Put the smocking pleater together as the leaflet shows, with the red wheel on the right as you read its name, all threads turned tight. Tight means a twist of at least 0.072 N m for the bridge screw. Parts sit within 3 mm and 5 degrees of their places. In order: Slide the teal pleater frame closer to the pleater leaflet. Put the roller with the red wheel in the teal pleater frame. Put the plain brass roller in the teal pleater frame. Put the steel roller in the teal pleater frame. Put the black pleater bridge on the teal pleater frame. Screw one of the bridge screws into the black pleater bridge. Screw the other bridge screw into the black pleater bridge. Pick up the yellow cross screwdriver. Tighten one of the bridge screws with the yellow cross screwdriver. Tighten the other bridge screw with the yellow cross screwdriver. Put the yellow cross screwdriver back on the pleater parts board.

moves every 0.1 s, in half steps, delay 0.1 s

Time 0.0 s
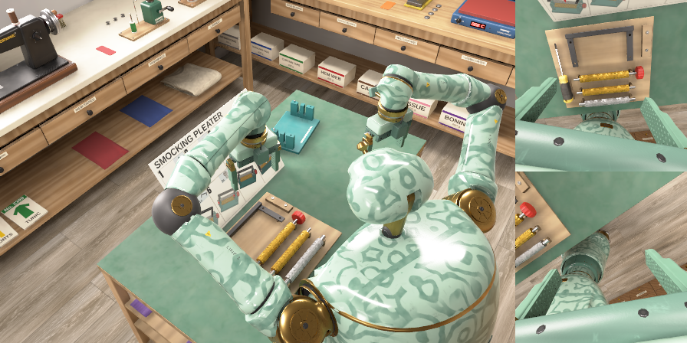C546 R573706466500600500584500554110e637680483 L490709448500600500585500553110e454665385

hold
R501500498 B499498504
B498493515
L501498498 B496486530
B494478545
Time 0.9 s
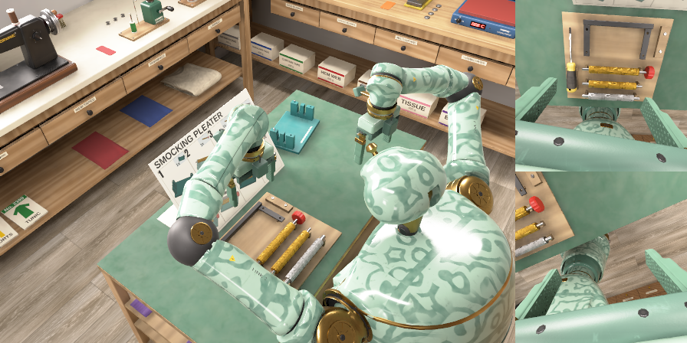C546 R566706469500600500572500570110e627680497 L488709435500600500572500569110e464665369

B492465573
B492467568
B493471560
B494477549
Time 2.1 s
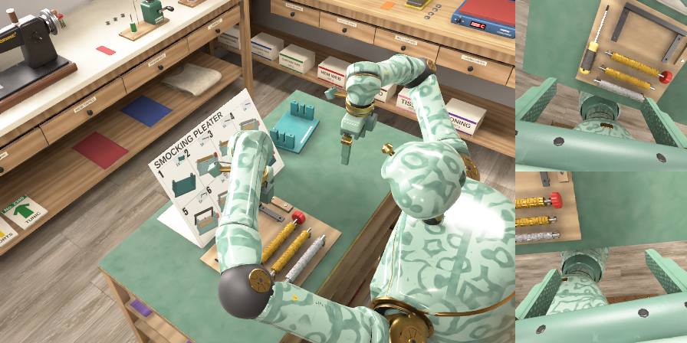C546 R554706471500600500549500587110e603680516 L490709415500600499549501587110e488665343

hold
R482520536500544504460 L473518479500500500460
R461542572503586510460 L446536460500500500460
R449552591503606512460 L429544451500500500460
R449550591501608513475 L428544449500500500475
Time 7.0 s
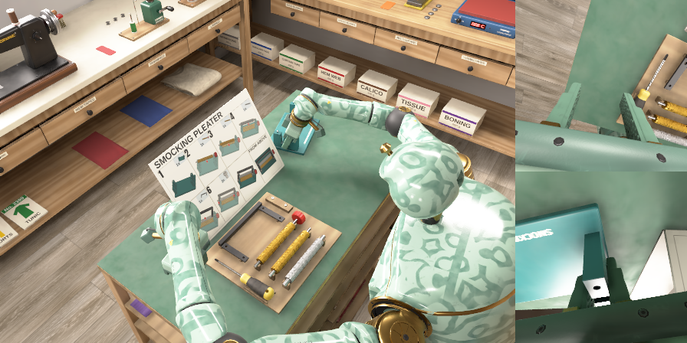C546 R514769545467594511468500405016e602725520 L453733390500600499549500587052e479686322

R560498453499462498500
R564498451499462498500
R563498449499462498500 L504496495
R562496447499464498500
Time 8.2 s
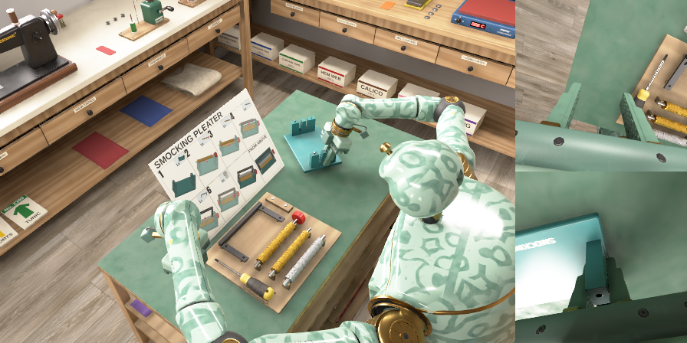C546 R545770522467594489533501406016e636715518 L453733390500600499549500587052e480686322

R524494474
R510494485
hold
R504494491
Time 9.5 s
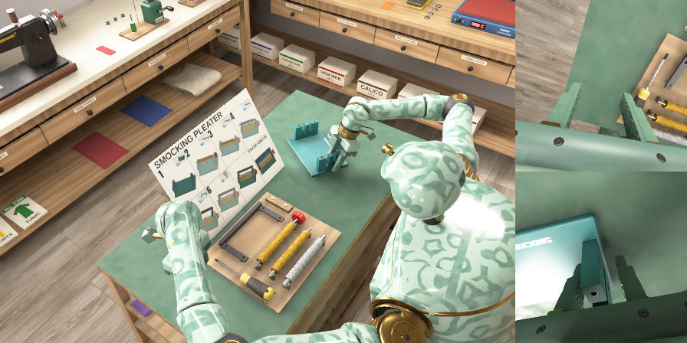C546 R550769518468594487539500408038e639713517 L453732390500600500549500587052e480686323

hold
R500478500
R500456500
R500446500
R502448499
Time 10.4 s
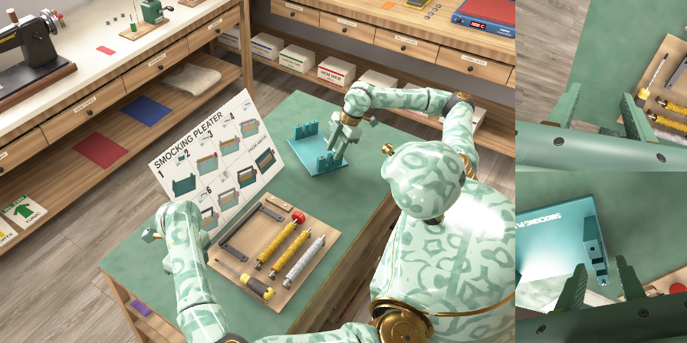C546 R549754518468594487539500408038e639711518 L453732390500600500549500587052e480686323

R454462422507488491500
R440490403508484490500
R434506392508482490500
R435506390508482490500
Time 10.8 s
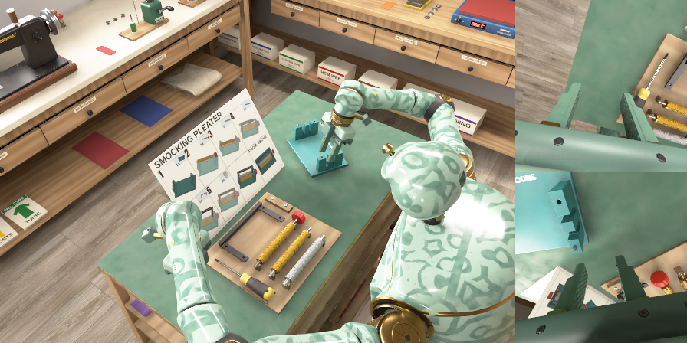C546 R539746501475596489548503412038e616717522 L453732390500600499549500587052e480686323

R437506389509480492500
R436504391509480492500
R436506391508482490500
R436506391508482490500
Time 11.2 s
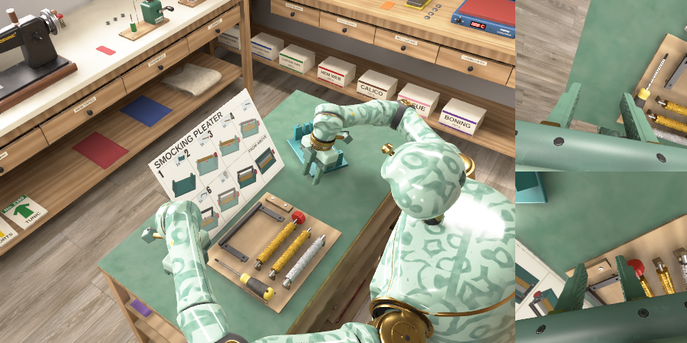C546 R527747481482598492558504419038e595718520 L453732390500600499549500587052e480686323

R435504390506482490500
R435504390506482490500
R435504390506480490500
R436506391506480490500
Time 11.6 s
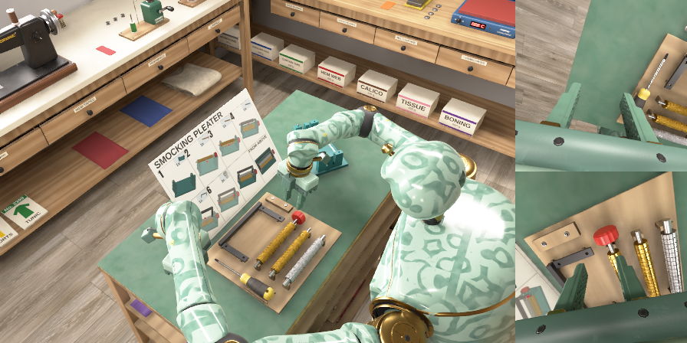C546 R512749458491600496568503427038e568715508 L453732390500600499549500587052e480686323

R436504391504482491500e407486402
R440504398505482492500e419488399
R461504435
hold
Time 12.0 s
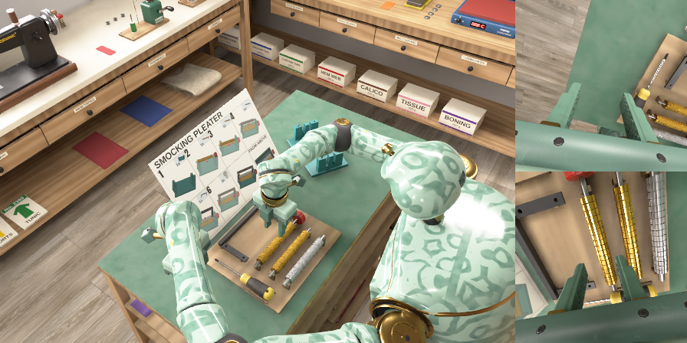C546 R499750435500600500578500437038e547711488 L453732390500600500549500587052e480686323

hold
hold
hold
R499498498
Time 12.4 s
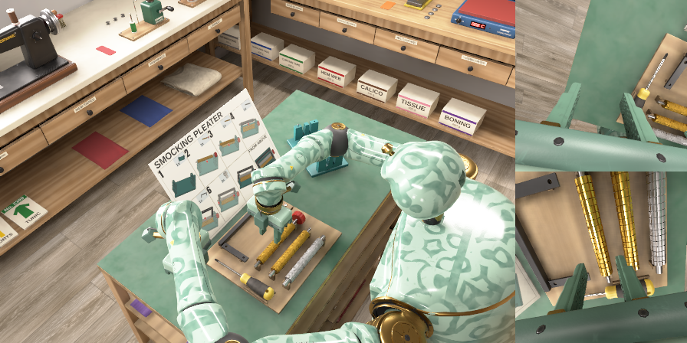C546 R497750433500600500579500439038e545711485 L453732390500600500549500587052e479686323

R510512513
R526536533
R534556545499498498500
R531560540
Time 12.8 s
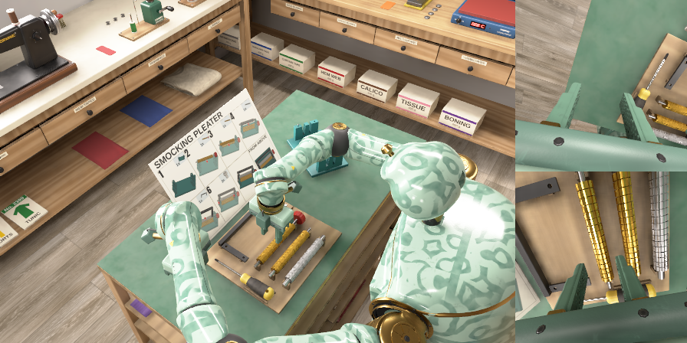C546 R499753435500600500579500439038e547713488 L453732390500600500549500587052e479686322

R520554526
R511546510
R505536501
R502524499
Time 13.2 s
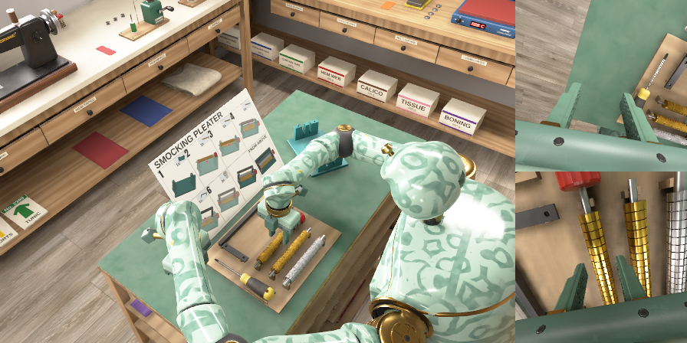C546 R504765442500600500579500439038e553721494 L453732390500600500549500587052e479686322

R500512500
hold
hold
R502498499500500500462
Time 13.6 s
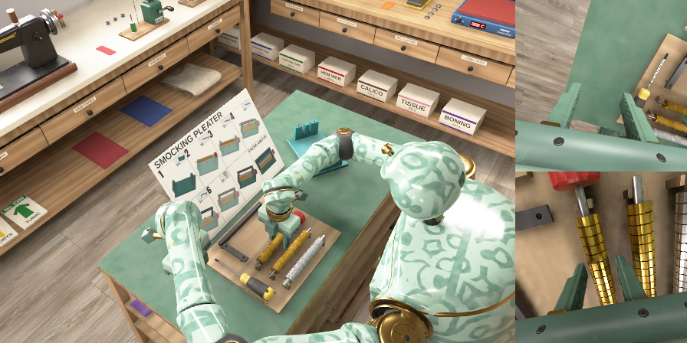C546 R504769442501600500579500439038e553723494 L453732390500600500549500587052e479686322

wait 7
R502498499
hold
hold
R502462499
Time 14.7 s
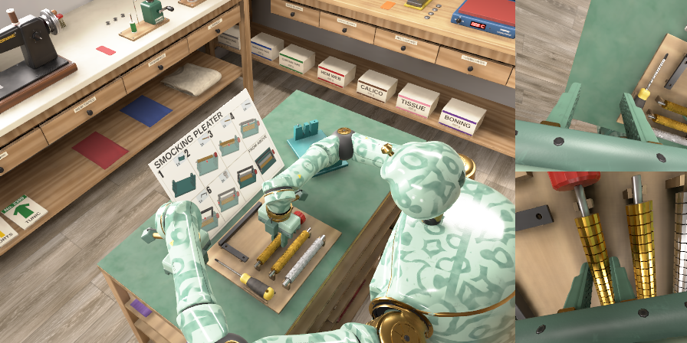C546 R504769442501600500579500439023e553723494 L453732390500600500549500587052e479686323

R503428501e495460503
R508410514501494502500e503448512
R516418535500488500500
R526440564500480500500
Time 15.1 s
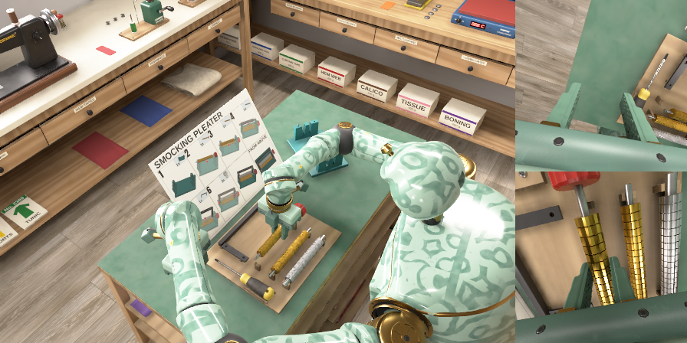C546 R505756443500600500581500442023e554714497 L453732390500600500549500587052e480686322

R535468584500472500500
R541488597502468499500
R543494600502468499500
R543496600501468497500e580492553
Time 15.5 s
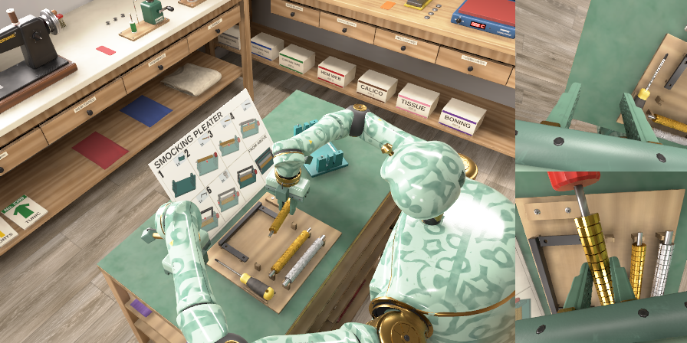C546 R511750458499600500590500457023e564709506 L453732390500600500549500587052e479686322

R542496598502466499500e580492546
R543496600502466499500
R544496597502466499500
R543496600500468500500
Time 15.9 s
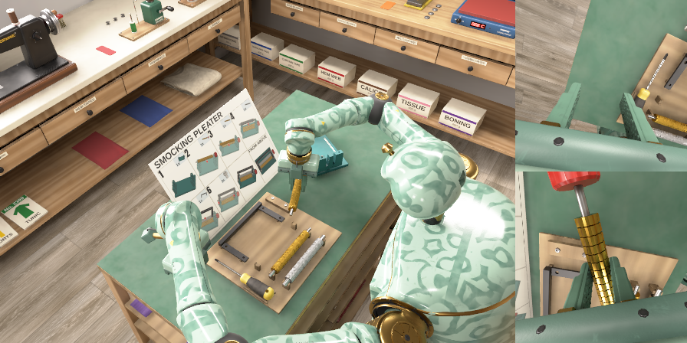C546 R520750479500600500598500480023e581707516 L453732390500600500549500587052e480686322

R543496600500468500500
R543496600502468499500
R542498598502466499500
R542496598502466499500
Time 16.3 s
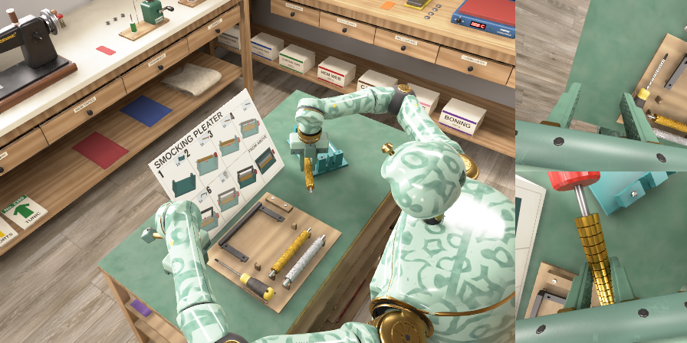C546 R528750500500600499600500505023e598705521 L453732390500600500549500587052e480686322

R542496598502468499500
R540496599503468501500
R539496593503470501500
R526496559503480501500
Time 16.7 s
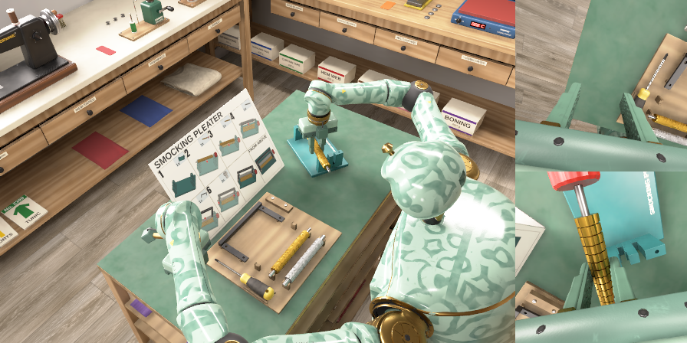C546 R537751521500600499596500530023e609703522 L453732390500600500549500587052e480686322

R510494522
hold
hold
hold
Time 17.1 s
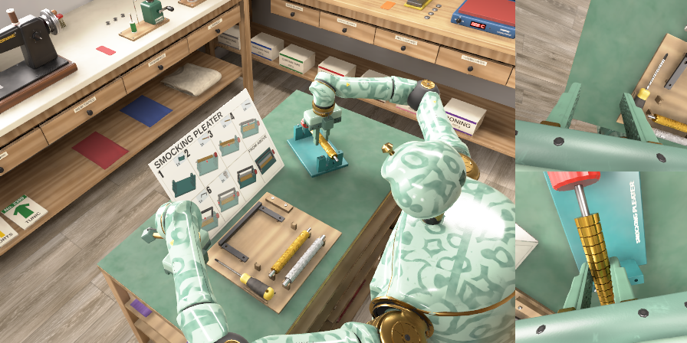C546 R540751528500600500593500538023e613703522 L453732390500600500549500587052e480686322

hold
R491502524
R480510549
R476514561
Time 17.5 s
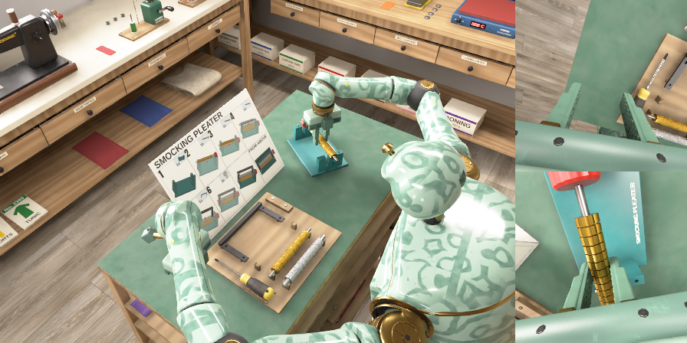C546 R540751530500600500593500538023e612703522 L453732390500600500549500587052e480686323

R477512555504500502500
R485508534
R495506512
R500510500
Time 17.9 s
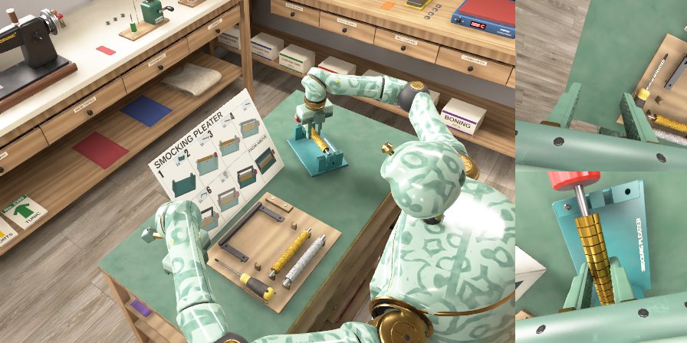C546 R535755541499600500593500538023e606704522 L453732390500600499549500587052e480686323

R502516499
R502522499
R502526499
R501532497
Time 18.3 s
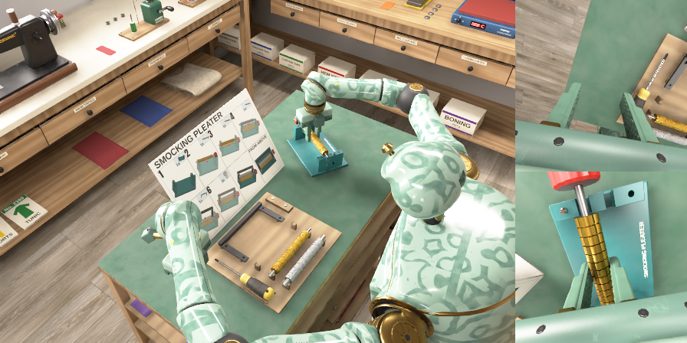C546 R535759541499600501593500538023e606706522 L453732390500600500549500587052e480686322

R501536497
R502530499
R502518499
R502506499
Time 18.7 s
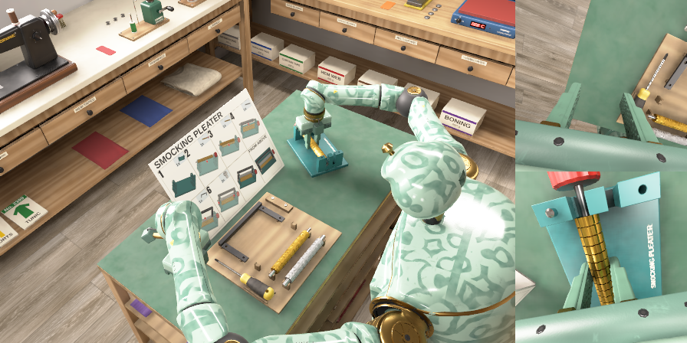C546 R535767541499600501593500538023e606709522 L453732390500600500549500587052e480686322

hold
R502496499
hold
R502500499500500500510
R502500499500500500508
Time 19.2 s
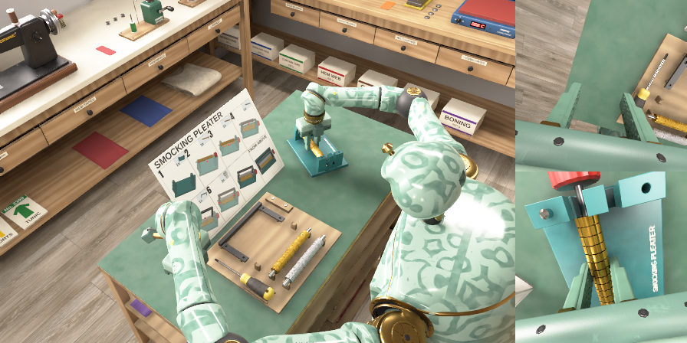C546 R535768541499600501593500538023e606709522 L453732390500600500549500587052e480686322

hold
hold
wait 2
R502470499
R501438497500500500507
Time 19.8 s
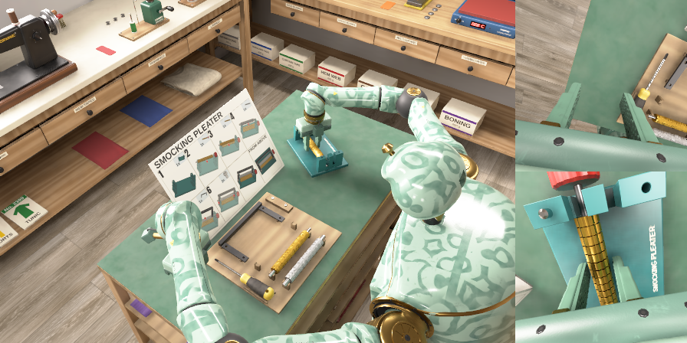C546 R535768541499600501593500538031e606709522 L453732390500600500549500587052e480686322

R498410492500502500500
R496402477500506500500
R485428435500516500500
R474466390500528500500
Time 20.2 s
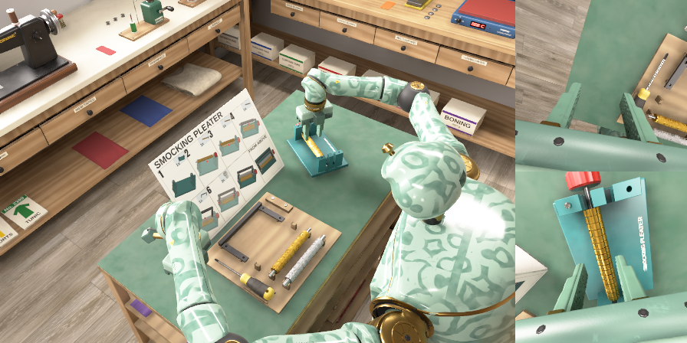C546 R535752539499600501593501536038e606703522 L453732390500600500549500587052e480686323

R468490368499534498500
R469498360497536499500
R469500360497536499500
R469500360498536501500
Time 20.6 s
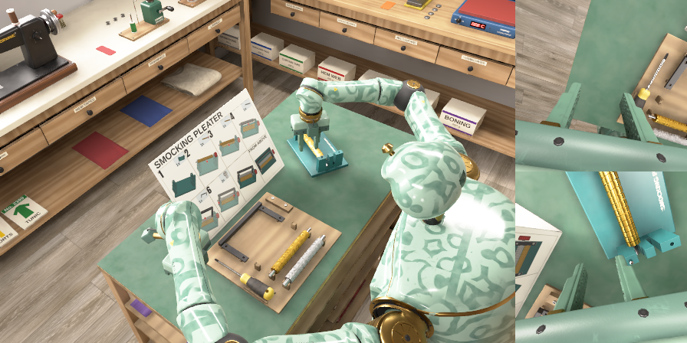C546 R529748514499600501599501515038e601702521 L453732390500600500549500587052e480686323

R469500361498536501500e427518483
R468500359497536499500e416522475
R469500361497534499500e408520466
R469500361498534501500e405518456
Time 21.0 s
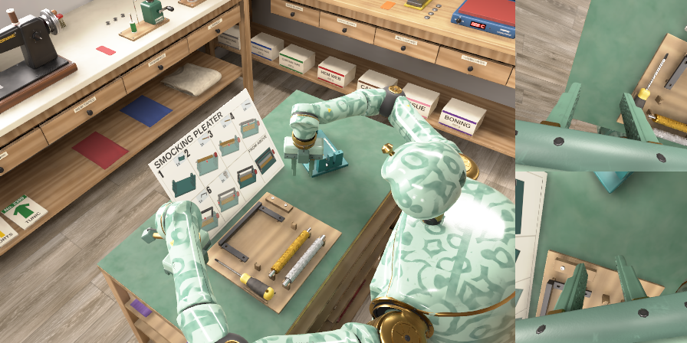C546 R522748486500600501599500488038e586705518 L453732390500600499549500587052e480686323

R469502361498536501500e403520446
R467502362498536501500e401520435
R468500363498536501500e404518424
R470500362498536501500e408516415
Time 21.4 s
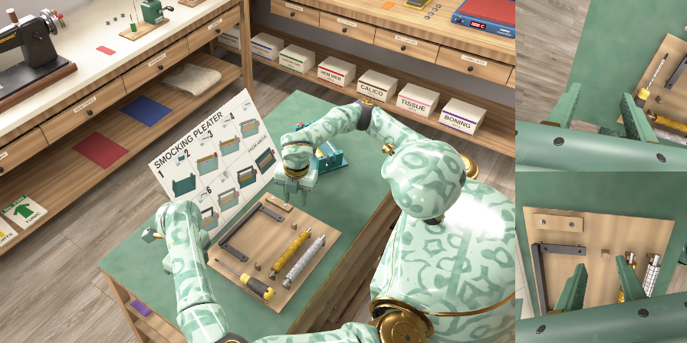C546 R515748457500600501593500464038e565708507 L453732390500600500549500587052e480686323

R469500361498534501500e413516403
R471500368498532501500
R481500416498520501500
R494500466498508501500
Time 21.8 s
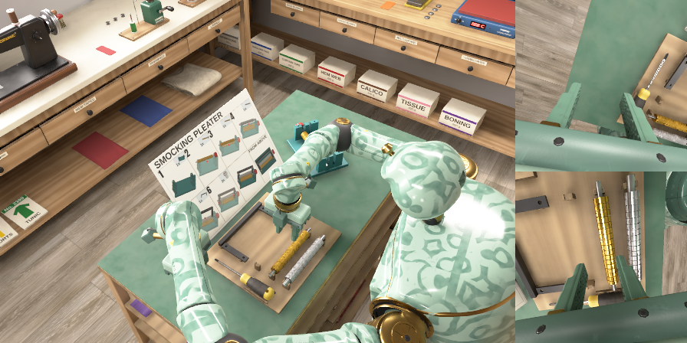C546 R507748427500600501580500440038e545711485 L453732390500600500549500587052e480686323

hold
hold
hold
hold
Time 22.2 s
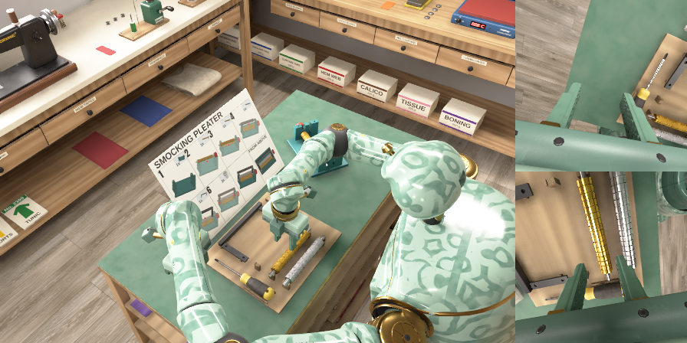C546 R507748425500600500579500439038e545711484 L453732390500600500549500587052e480686323

hold
R500500500
hold
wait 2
R515528517
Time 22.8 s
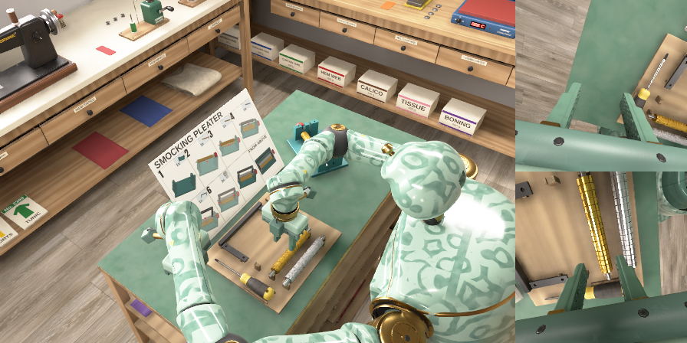C546 R507748425500600500579500439038e545711484 L453732390500600500549500587052e480686322

R525556531
R525564531
R518556519
R510548508
